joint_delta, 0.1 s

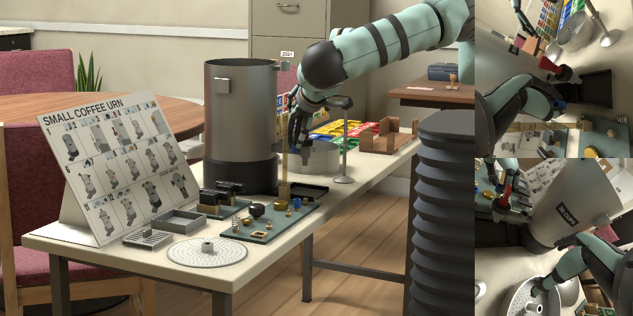R joints 58 49 -59 100 75 -64 40, 516 -107 195, 0 0 -100, 76 65 0, 81, tips 13 -10 103, 18 89 104, 3 90 105. L joints 56 53 -72 114 51 -65 59, 456 116 145, 12 13 -98, -75 66 0, 10, tips 12 -27 104, 20 -49 105, 5 -50 106. Torso joints 308. Base. Camera -260 1742 548, 46 -85 -24, -88 -48 0

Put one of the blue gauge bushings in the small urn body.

R500500500501500500500500t500500500i500500500 L573483490446598561363490t501489496i499504499m500507497 B500500500
